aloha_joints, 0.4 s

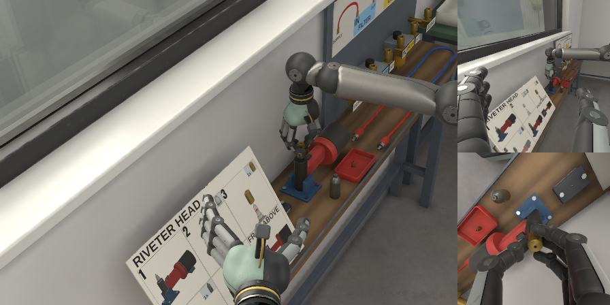R joints 23 1 2 74 2 -97 -46, 601 -261 153, 1 0 -100, 74 67 1, 12, tips 0 -13 144, 23 5 143, 0 17 146, -23 5 143. L joints -19 57 29 105 -60 47 116, 465 333 484, 41 -91 -7, -90 -39 -21, 126, tips 0 76 145, 23 -74 147, 0 -74 147, -23 -74 147. Torso joints 924. Base. Camera 190 906 1127, 37 -69 -62, -91 -42 -8
[-0.336, 0.991, 0.508, 1.825, -1.042, 0.829, 2.027, 1.00, 0.000, 0.076, 0.145, 0.023, -0.074, 0.147, 0.000, -0.074, 0.147, -0.023, -0.074, 0.147, 0.409, 0.019, 0.038, 1.288, 0.032, -1.689, -0.806, 0.10, 0.000, -0.013, 0.144, 0.023, 0.005, 0.143, 0.000, 0.017, 0.146, -0.023, 0.005, 0.143, 0.924, 0.000, 0.000, 0.000]

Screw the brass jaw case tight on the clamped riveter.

[-0.333, 0.993, 0.503, 1.820, -1.041, 0.831, 2.025, 1.00, 0.000, 0.076, 0.145, 0.023, -0.074, 0.147, 0.000, -0.074, 0.147, -0.023, -0.074, 0.147, 0.422, 0.024, -0.055, 1.267, 0.391, -1.687, -0.290, 0.00, 0.000, -0.006, 0.141, 0.023, 0.005, 0.143, 0.000, 0.009, 0.144, -0.023, 0.005, 0.143, 0.924, 0.000, 0.000, 0.000]
